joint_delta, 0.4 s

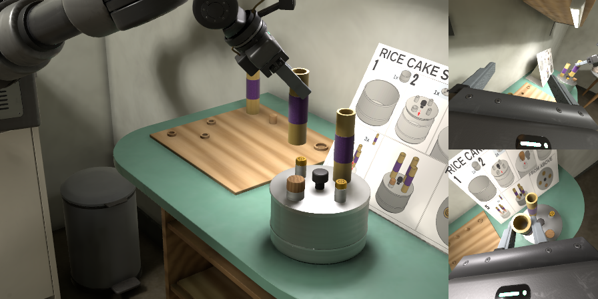R joints 135 55 -121 128 -72 -17 -13, 547 -383 275, 66 -11 -74, -16 -99 0, 31. L joints 53 56 -27 137 -44 -25 -82, 538 192 361, 75 -66 -7, -66 -75 -3, 110. Torso joints 693. Camera 55 -1461 734, 28 85 -44, 95 -32 -1

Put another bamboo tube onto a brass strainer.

R482581484378524493349469 L497501501500502500498500 T501
